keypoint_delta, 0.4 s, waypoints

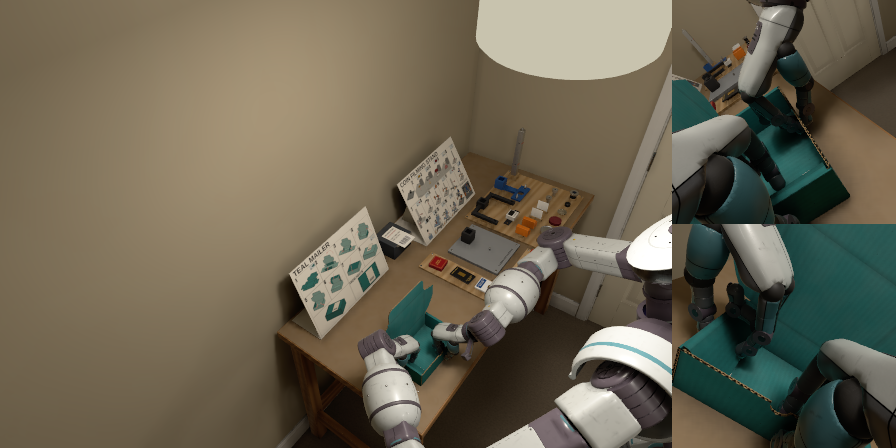R 244 1472 967, -1 100 0, -72 -1 69, 0, tips 21 48 152, 30 64 154, 5 66 153. L 110 1459 918, 0 100 1, -68 1 -74, 13, tips 22 -41 153, 22 -94 155, 9 -54 91. Base. Camera 1493, -5 66 75, 100 8 0

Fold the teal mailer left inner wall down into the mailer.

R500507502504499492497500498t505529488i499477489m501493497 L498501500509500508491500489t500497500i500506499m500500499 B500500500
